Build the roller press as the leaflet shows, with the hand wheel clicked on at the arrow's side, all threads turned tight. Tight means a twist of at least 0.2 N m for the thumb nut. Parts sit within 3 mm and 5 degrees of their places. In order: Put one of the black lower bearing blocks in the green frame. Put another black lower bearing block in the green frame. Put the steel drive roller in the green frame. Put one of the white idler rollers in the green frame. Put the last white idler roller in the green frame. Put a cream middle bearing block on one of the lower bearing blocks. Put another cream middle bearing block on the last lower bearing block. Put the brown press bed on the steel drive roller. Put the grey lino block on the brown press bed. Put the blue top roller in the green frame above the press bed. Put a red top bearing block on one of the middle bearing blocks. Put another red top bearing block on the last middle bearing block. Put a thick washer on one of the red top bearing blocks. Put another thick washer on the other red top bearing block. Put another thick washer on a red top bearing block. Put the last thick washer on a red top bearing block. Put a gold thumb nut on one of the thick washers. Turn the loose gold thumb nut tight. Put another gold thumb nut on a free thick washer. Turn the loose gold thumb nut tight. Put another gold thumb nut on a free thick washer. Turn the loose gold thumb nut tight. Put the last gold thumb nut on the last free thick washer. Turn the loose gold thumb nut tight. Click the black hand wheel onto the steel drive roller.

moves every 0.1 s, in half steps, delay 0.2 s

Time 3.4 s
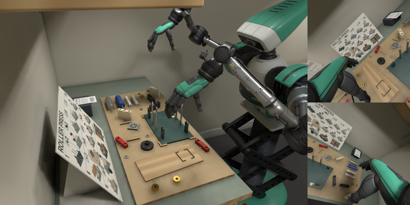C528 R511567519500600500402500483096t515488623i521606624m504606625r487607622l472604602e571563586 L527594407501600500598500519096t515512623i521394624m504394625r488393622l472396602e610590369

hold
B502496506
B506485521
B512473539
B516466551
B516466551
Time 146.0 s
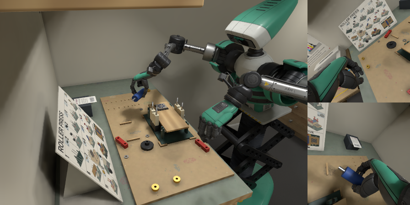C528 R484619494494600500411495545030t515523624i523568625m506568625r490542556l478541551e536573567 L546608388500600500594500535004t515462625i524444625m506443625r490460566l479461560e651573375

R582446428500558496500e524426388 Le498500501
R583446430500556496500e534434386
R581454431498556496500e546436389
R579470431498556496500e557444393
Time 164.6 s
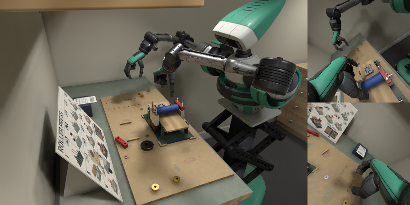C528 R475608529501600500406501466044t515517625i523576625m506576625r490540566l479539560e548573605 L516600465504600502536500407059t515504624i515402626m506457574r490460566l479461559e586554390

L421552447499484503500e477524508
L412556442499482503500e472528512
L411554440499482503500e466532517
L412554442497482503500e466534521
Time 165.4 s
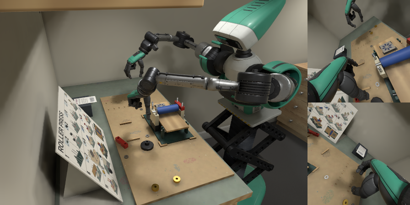C528 R475608529501600500406501466044t515517625i523576625m506576625r490540566l479539560e548573605 L486619445502600501555500416061t515505624i515401626m506457574r490460566l479461559e574566396

L422564449497484503500e452558562
L449562467e468550546
L477552486499496503500e486536523
L495532498499498503500e497516503
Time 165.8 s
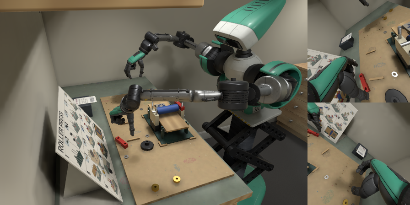C528 R475608529501600500406501466044t515517625i523576625m506576625r490540566l479539560e548574605 L471631434502600500564499423061t515505624i515401626m506457574r490460566l479461559e564578406

Le501504497
hold
hold
L498514501
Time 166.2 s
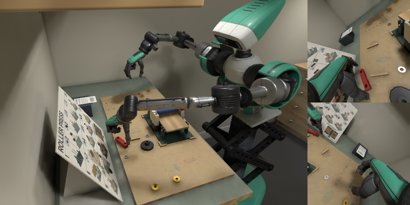C528 R475608529501600500406501466044t515517625i523576625m506576625r490540566l479539560e548574605 L466640431501600500567499425061t515505624i515401626m506457574r490460566l479461559e562582409

L497528499
L500534500
L500528500t500496500i500502500
L501520502t500492500i500508500
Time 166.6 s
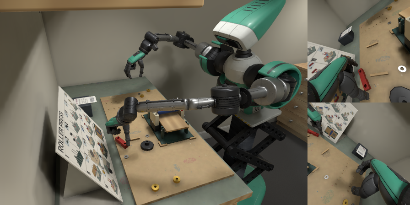C528 R475608529501600500406501466044t515517625i523576625m506576625r490540566l479539560e548574605 L466643431501600500567499426061t515505624i515401626m506457574r490460566l479461559e562584410

L500510500t500489496i500511495
L500504500t500489491i500510492
Lt500495495i500503496
Lt501493503i501507504m500500499r500499499
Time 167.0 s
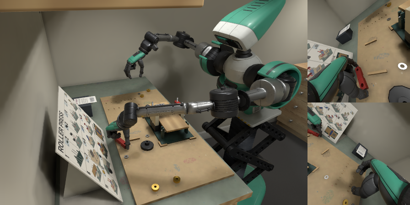C528 R475608529501600500406501466044t515517625i523576625m506576625r490540566l479539560e548574605 L466647431501600500567500426052t515499624i515407626m506457574r490460566l479461559e562587410

Lt500489506i501517505m500500497r500500497l500499498
Lt501482504i502523502l501500497
Lt501480501m500500497r500500497l501500497
Lt501478498i501520498m500500497r500500497l501500497
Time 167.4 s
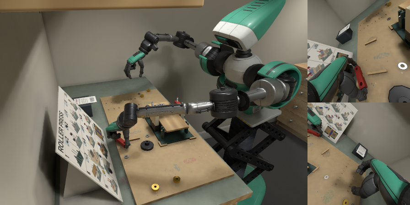C528 R475608529501600500406501466044t515517625i523576625m506576625r490540566l479539560e548574605 L466647431501600500567500426046t515495621i515410623m506457574r490460565l479461559e562587410

Lm500500497r500500497
Lm500500497r500500497l500500498
Lm500500497r500500497l500500498
L501494502
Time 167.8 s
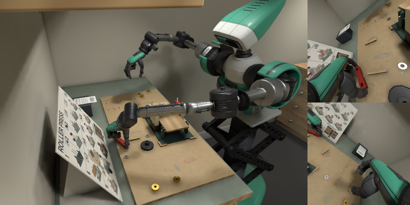C528 R475608529501600500406501466044t515517625i523576625m506576625r490540566l479539560e548574605 L466647431501600500567499426046t515495624i515412625m506457569r490460561l479461555e562587410

L501482502m500500497r500499498l500499498
L512464508501504502500
L531444522501508502500e522452460
L551430537500514500500t501479499m500499498r499499499l500499499
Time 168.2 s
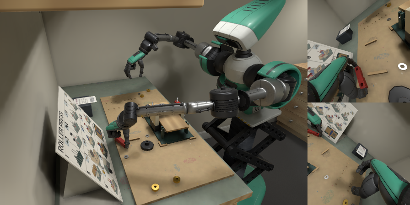C528 R475608529501600500406501466044t515517625i523576625m506576625r490540566l479539560e548574605 L466646431501600500567499426046t515495624i514412624m506457566r491460558l479461553e562586410

L567428550501518497500
L574430557501522497500
L576430557502522499500m500499499r500499499l500499499e535450465
L576430557502522499500e533448475
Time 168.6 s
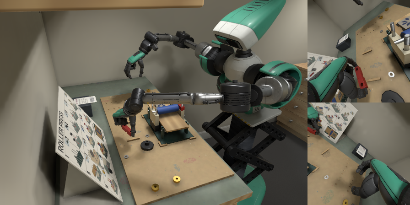C528 R475608529501600500406501466044t515517625i523576625m506576625r490540566l479539560e548573605 L475633438500600500560500420046t515495624i514412624m506456563r490459557l479459552e568576401

L578430556501522497500
L577430558501524497500
L577432558499524498500
L561452546499518498500
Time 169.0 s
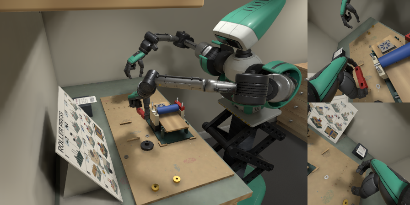C528 R475608529501600500406501466044t515517625i523576625m506576625r490540566l479539560e548573605 L490619450500600500547500412047t515495624i514412624m506455562r490458556l478458551e575565395

L533486525501510497500e506488499
L510508509
hold
hold
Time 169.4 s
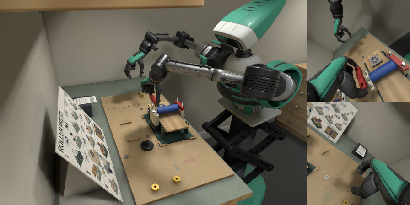C528 R475608529501600500406501466044t515517625i523576625m506576625r490540566l479539560e548573605 L501610459500600500536500407047t515495624i514412624m506455562r490458556l478458551e579561393

hold
hold
L502500499
L500504500501502497500
L500506500500502496500
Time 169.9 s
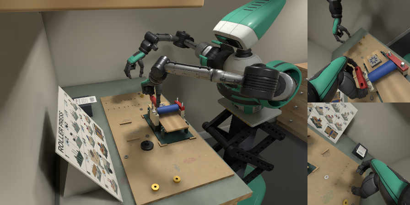C528 R475608529501600500406501466044t515517625i523576625m506576625r490540566l479539560e548573605 L502611460501600501535500406047t515495624i514412624m506455562r490458556l478458551e579561393

L500508500
L500508500
L500510500
L502510499
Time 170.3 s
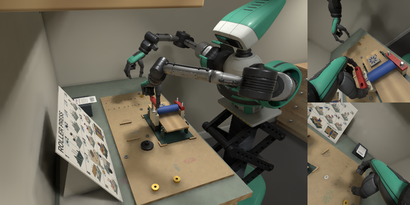C528 R475608529501600500406501466044t515517625i523576625m506576625r490540566l479539560e548573605 L502612460503600501534500406047t515495624i514412624m506455562r490458556l478458551e578562394

L502512499
L500510500
L500510500
L500510500
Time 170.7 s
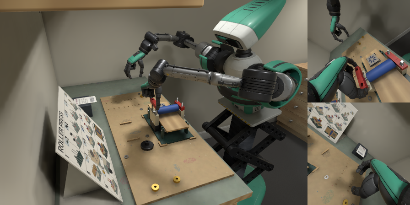C528 R475608529501600500406501466044t515517625i523576625m506576625r490540566l479539560e548573605 L502615460503600501534500406047t515495624i514412624m506455562r490458556l478458551e578563393

L500510500
L500510500
L501510502
L502510499
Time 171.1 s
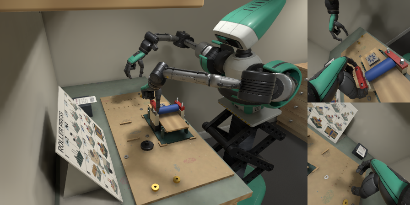C528 R475608529501600500406501466044t515517625i523576625m506576625r490540566l479539560e548573605 L502617460503600501534500406047t515495624i514412624m506455562r490458556l478458551e577564393

L502510499
L500512500
L501512502
L500510500t500479499i503520499r500499500
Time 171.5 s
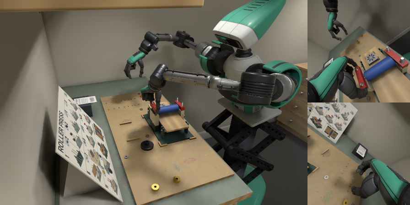C528 R475608529501600500406501466044t515517625i523576625m506576625r490540566l479539560e548573605 L502619460503600501534500406047t515495624i514412624m506455562r490458556l478458551e577565393

L500510500
L502510499
L503510501e499494503
L502508499e497496503
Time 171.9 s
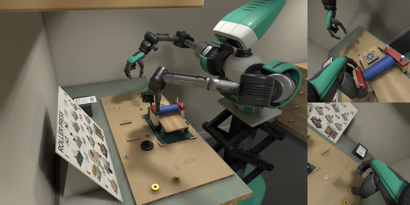C528 R475608529501600500406501466044t515517625i523576625m506576625r490540566l479539560e548573605 L502622460503600501534500406047t514495624i516412624m506455562r490457556l478458551e577566393

hold
R500498500 L500498500
hold
hold
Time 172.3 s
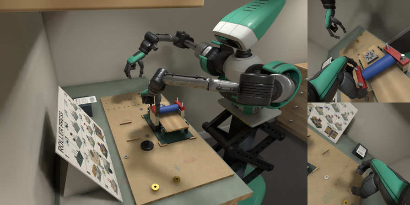C528 R475608529501600500406501466044t515517625i523576625m506576625r490540566l479539560e548574605 L502623460503600501534500406047t514495624i516412624m506455562r490457556l478458551e577566393

Lt502479498i500520498
hold
hold
L502500499t501487500i501512500
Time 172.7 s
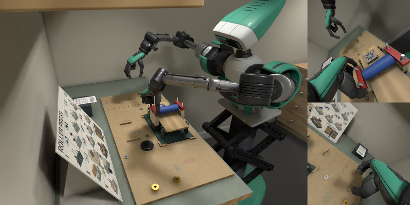C528 R475608529501600500406501466044t515517625i523576625m506576625r490540566l479539560e548574605 L502623460503600501534499406047t514495624i516412624m506455562r490457556l478458551e577566393

Lt500498500i501502500
L503500501498502501500t500501500i501499501
Lt500502500i500499501
Lt500502501i500499502
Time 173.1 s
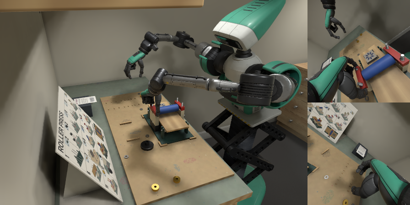C528 R475608529501600500406501466044t515517625i523576625m506576625r490540566l479539560e548574605 L502623460503600501534500406048t514496624i515411624m506455562r490457556l478458551e577566393

L500496500t500502501i500498501
L500484500t500506501i500494501m500501503r500501502l500501502
L498474496502496499500i500495499m500501505r500503504l500501503
L487486479506478493500m500500507r500502506l501503504
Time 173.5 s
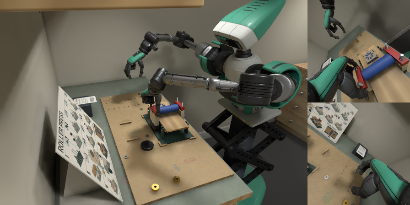C528 R475608529501600500406501466044t515517625i523576625m506576625r490540566l479539560e548574605 L502623460503600500533499406052t514499624i515408626m506455562r490457556l478458551e577566393

L476510458509458485500t501498500i500500499m500501510r500501508l501502507
L468542444514444481500t501493499i500505500e511510485
L466564441514442481500t501490494i500501500l500500504
L472582449513450484500t500489489
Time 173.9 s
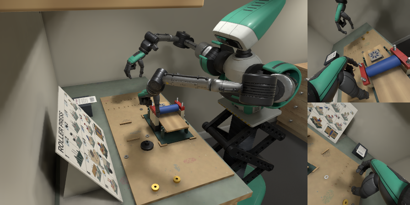C528 R475608529501600500406501466044t515517625i523576625m506576625r490540566l479539560e548574605 L499622455509599506551500414057t515502625i515404625m506456572r490460564l479461557e578566392

L480592463508464488500t501488483
L490580481504480494500t501490487
L495556493t501488492e494522501
L500528500t500492498i500502500e496508502
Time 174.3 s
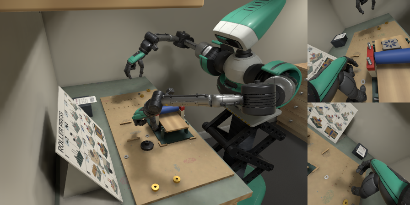C528 R475608529501600500406501466044t515517625i523576625m506576625r490540566l479539560e548573605 L494639445516597518576499435041t516487612i515405625m506457575r490460566l479461559e579572389

Lt500498499i500510501m500500499r500500499e498500501
Lt500501499i500503500r500501500
Lt500499499i500506493r500500501
Lt500498500i500508485r500500501
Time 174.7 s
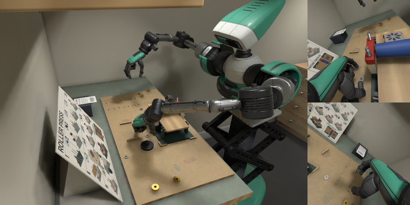C528 R475608529501600500406501466044t515517625i523576625m506576625r490540566l479539560e548574605 L494644445516597518577499436031t517478607i515408625m506457575r490460566l479461559e578575389

Li501511483m500500501
Li501510488
Li501510495
Li501509499
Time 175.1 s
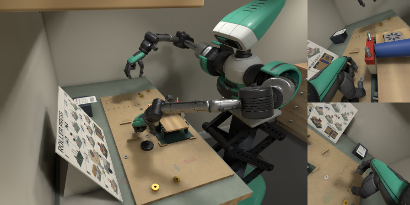C528 R475608529501600500406501466044t515517625i523576625m506576625r490540566l479539560e548574605 L494644445516597518577500436023t517478606i516422610m506457574r490460566l479461559e578575389

Lt500500499i501503499m500500499r500500499
Lt501494498i501505498m500500497r500500497l500500498
Lt500499500i500501500m500499500r499500500l501500500
hold
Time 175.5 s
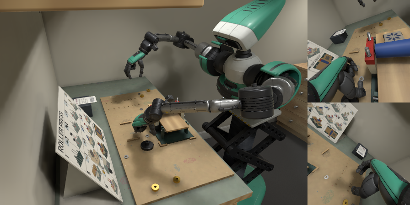C528 R475608529501600500406501466044t515517625i523576625m506576625r490540566l479539560e548574605 L494644445516597518577500436019t517477606i517430607m506457574r490460566l479461559e578575389

Lt500497499i500505499m500500499r500500499l500500499
Lt500501500i500500501m500500501r500500501l500500501
Lt500500501
Lr500500501
